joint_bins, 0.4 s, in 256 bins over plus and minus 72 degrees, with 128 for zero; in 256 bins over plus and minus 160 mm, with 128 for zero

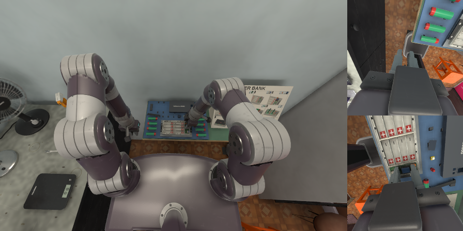R joints -11 21 68 73 41 18 -118, 398 -74 943, 4 22 -98, 100 -1 4, 31. L joints 12 22 42 115 4 1 -15, 315 242 985, 0 0 -100, 0 -100 0, 19. Torso joints 868. Base. Camera 8 2 1727, 50 1 -86, 3 -100 0

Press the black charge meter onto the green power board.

117 149 91 149 61 124 202 84 128 128 128 129 128 128 128 51 128 128 128 128
